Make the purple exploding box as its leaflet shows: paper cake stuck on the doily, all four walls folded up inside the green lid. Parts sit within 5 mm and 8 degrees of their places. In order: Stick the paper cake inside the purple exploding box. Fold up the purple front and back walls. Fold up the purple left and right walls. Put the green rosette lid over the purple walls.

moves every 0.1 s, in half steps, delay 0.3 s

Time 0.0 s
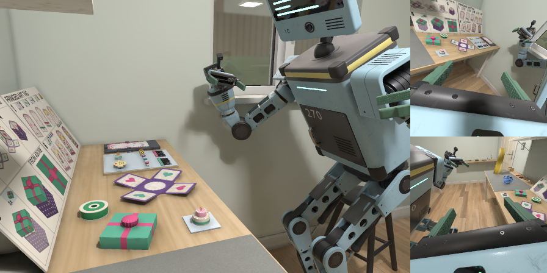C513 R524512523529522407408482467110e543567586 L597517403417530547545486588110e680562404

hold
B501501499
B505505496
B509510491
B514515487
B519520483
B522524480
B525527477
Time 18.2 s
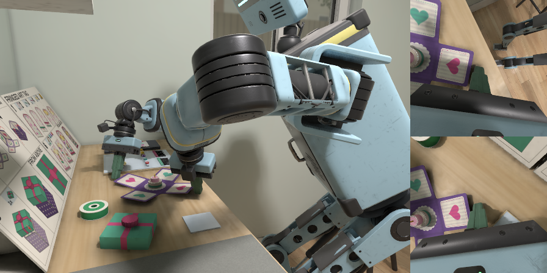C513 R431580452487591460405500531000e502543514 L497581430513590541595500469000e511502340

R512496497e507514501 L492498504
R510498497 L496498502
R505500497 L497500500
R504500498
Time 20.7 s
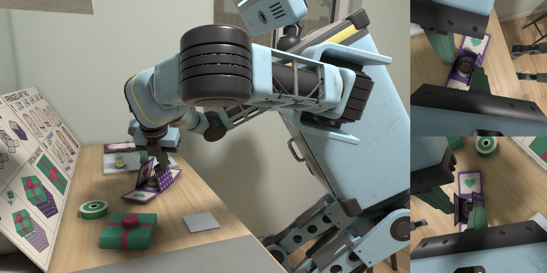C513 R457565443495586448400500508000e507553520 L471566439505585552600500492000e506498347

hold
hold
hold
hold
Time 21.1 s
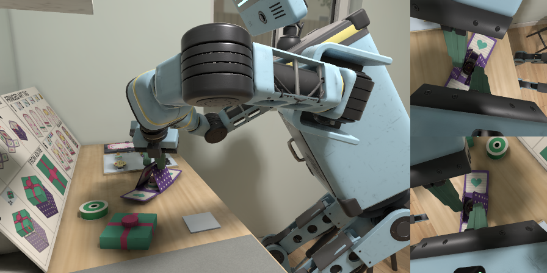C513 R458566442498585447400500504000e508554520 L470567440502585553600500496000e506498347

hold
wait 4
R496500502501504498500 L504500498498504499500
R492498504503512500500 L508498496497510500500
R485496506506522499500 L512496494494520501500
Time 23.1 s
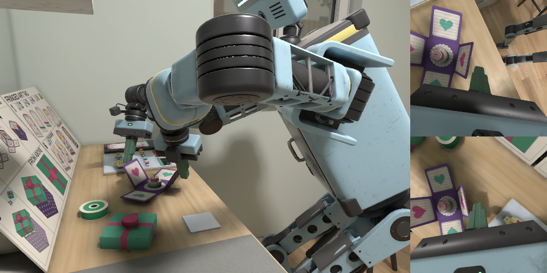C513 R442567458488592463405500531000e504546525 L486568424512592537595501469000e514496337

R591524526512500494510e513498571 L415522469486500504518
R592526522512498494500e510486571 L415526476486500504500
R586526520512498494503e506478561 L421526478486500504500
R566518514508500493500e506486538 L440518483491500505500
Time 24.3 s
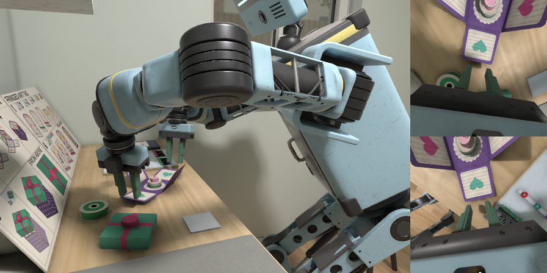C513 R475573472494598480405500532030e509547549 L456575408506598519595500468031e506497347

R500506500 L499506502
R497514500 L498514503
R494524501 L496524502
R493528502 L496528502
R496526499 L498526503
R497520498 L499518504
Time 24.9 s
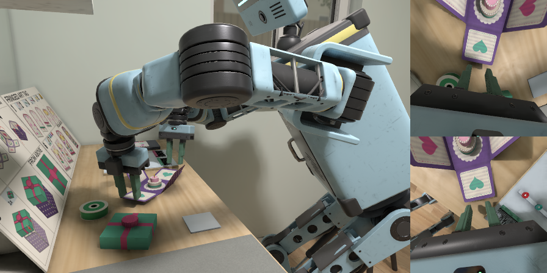C513 R474576472494598480405500531030e510548549 L455578409506598520595500468031e505499348

R498512493 L503512505
R499504492 L504506508
R498502493 L502500507
R498502493 L502500507
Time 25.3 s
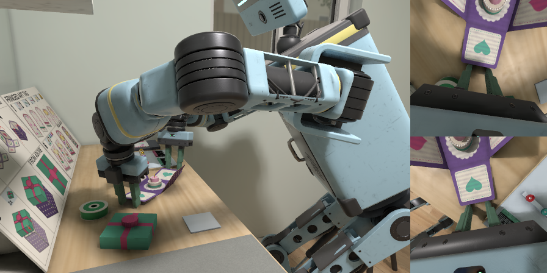C513 R473581472494598480405500531030e510550548 L455582410506598520595500468031e504500349

hold
L502502507501500498500
hold
hold
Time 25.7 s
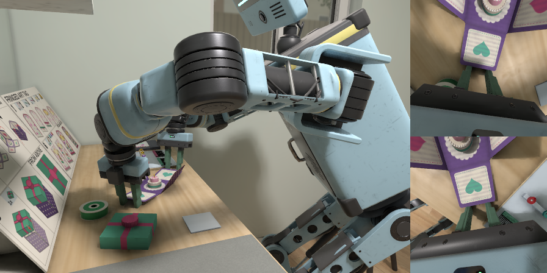C513 R473581472494598481405500532030e510549548 L455582410506598519595500469031e504500349

R498498493 L502498507
R498494493500500500500 L502492507500500500500
R498484493503500500500 L502484507499500502500
R499476489504498498500 L504478511498502503500
R496470482502498494500e478470480 L506470518497500508500
R493466474500498487500e470454476 L509466525498498512500
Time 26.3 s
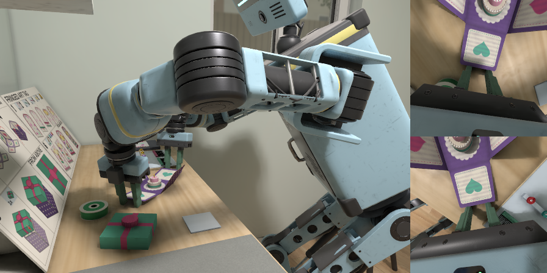C513 R473579471494598483405500532030e509548547 L455580410505598518595500469031e504499350

R490466467495496478500e471452469 L511468531504498521500
R488470467491496473500e476460469 L510472533510496529500e521486476
R487474464484494472500e483476466 L513476536516494528500
R489482463480494474500 L514482537519496525500
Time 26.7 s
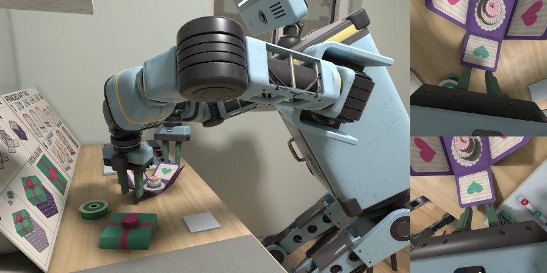C513 R472573468502599484405507530030e503540541 L457574414498599516595507470031e505493349

R489486463476500479500 L511486537524500521500
R490494467477504484500 L511492534526504516500
R491496470477514490500 L509496530524512509500
R493498474478524495500 L507500526520522503500
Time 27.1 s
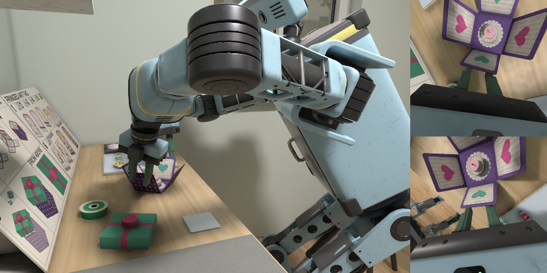C513 R469568459524592470408532524030e501537534 L459569423475592530592532476031e510493343

R496502476480526502500 L506502525520528498500
R495504478482526506500 L504504524519528495500
R495506478483528509500 L503504522517526491500
R495508478483528512500 L504506521516526490500
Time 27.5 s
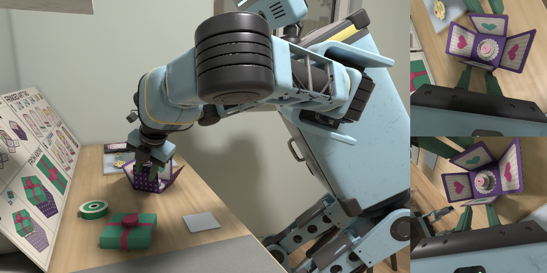C513 R467568453522585452414540531030e503542536 L461569429479585548587539469031e511497340

R496506482487522510500 L504506518513522490500
R496504489492514507500 L504506511509514492500
R498502493496506505500 L503504505505508497500
R501502498499502502500
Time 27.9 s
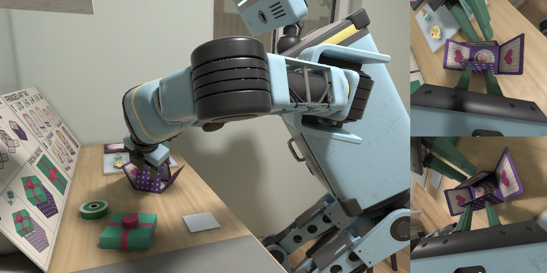C513 R466569448507580440417538541030e507549540 L462570433493580560583538459031e510505341

L500500500
R500500500
hold
hold
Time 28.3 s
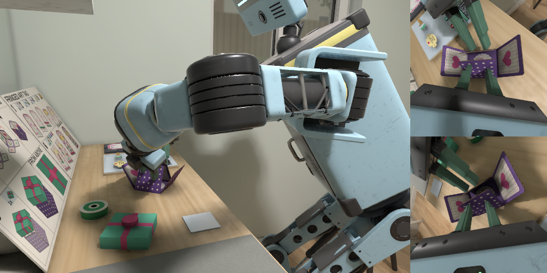C513 R466569447502578438418537544030e508550541 L462570434498578563582537456031e509506341

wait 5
R500498503501496498500 L500498497497496500500
R502496507505490497500 L499498494495492503500
R504496514510484490500 L497496488491484508500
R505496519514476488500 L496494482487478510500e509468492
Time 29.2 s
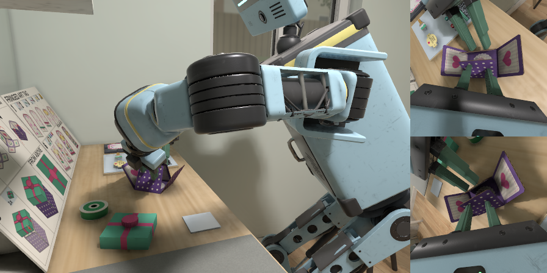C513 R466569448503579438418537543030e508550541 L462570434497578562582537457031e509506341

R504494524516472490500 L495494481484476510500e507468498
R506496525519472492500 L495496478485476509500
R506498528522476497500 L495496478483476505500
R508500532525480504500 L494498472477478500500
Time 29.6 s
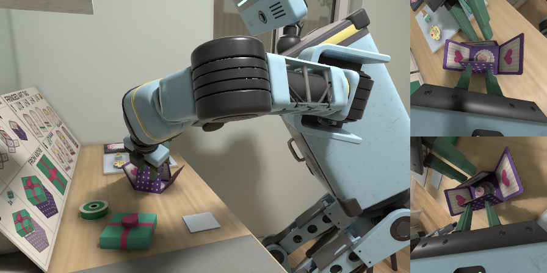C513 R467568452519583448414540533030e504544537 L461569430483583553585539465031e511499340

R508494535527484511500 L492498471475482493500
R510484536526490516500 L490496467473486489500
R511464531521498519500 L489478466477492484500
R513452526515506520509e492452532 L490460461482496481509
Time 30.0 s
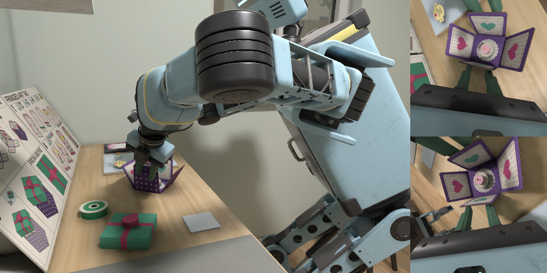C513 R469567458523592468409532526030e501537535 L460569425476590536590535474031e510492343

R515460510505516519500e495460535 L494458449492498481500
R517478495496524518517 L500468436504496482519
R517488485492528517500 L502484420515492484500
R516492482490530515509 L505498410521490486519
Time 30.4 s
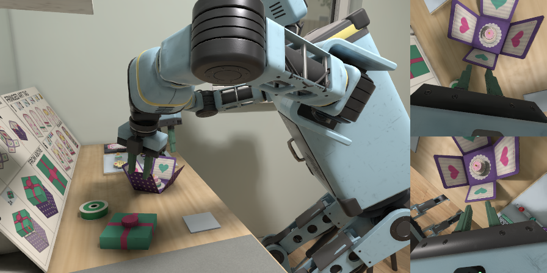C513 R471559463510597478406517531038e500529541 L458563417485596523594521474040e511488344

R516496482490530515500 L507504404523488487500
R516496482489528517509 L506504405523486487519
R516496482489530517500 L505504404524486486500
R515496484490530515509 L506504405523488487520e550536463
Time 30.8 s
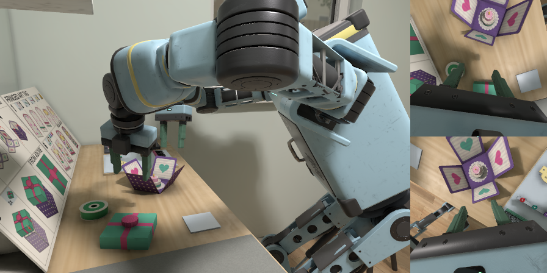C513 R475557460492596472414508550057e501531545 L459560399494594534598512482073e522494331

R515494484490530515500 L505504410522488489500e541536471
R517494485490528515509 L503502418522488489506e531524481
R517494485490528515500 L503500438516492492500
R517494485489528517508 L503500464508496496500
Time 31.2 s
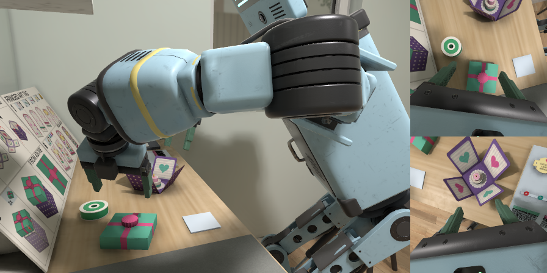C513 R479556456471590468429501570075e502533546 L460561375499586552600504495107e533501323

R517494485489528517500 L501502486502498497500
R514494488490526515503 L500502497
R512496492494520511500
R507498495496512505500
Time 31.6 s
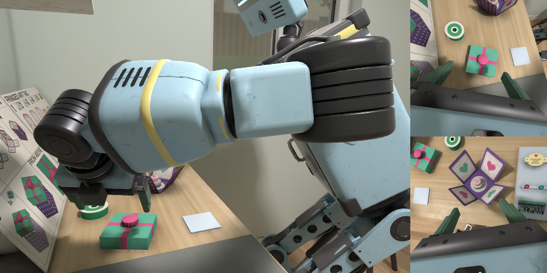C513 R482555453455584469443500582092e502535542 L461560366500581559600500499110e536503321

R502498497498506503500 L500500500
hold
hold
hold
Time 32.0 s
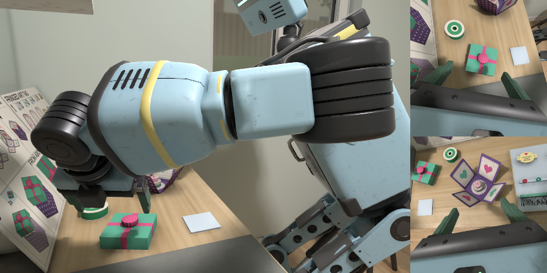C513 R484553451445579472455500589095e501536538 L461561366500581559600500500110e536503321

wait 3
L502506504
L504516508
L508528516
L511538524
L512544530
